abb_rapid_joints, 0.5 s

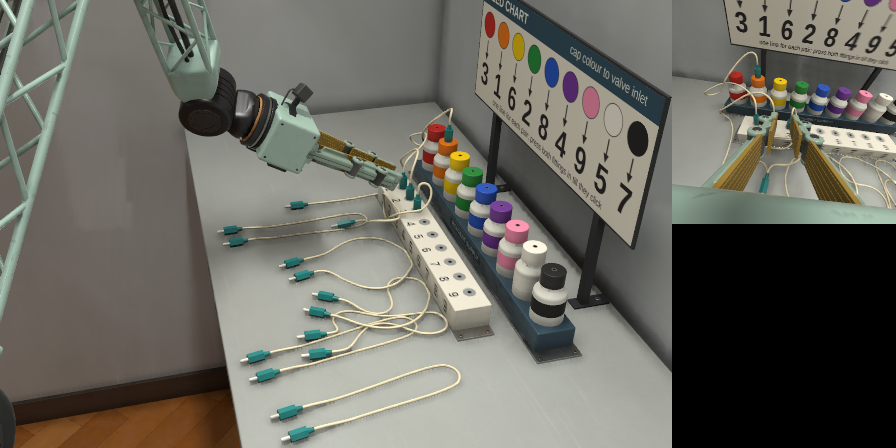R joints 31 38 118 -105 51 -27, 592 -638 969, -2 -87 -50, -100 1 1, 26. Torso joints 37. Base. Camera -559 -277 1630, 82 -19 -54, -24 -97 -1
MoveAbsJ [31.3,37.9,118.5,-105.0,50.9,-27.2], vmax, fine, tool0;
g_MoveTo 26.1;
Set_torso [36.9];
Set_base [0.0,0.0,0.0];

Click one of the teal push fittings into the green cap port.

MoveAbsJ [32.4,32.6,109.0,-66.9,35.8,-66.0], vmax, fine, tool0;
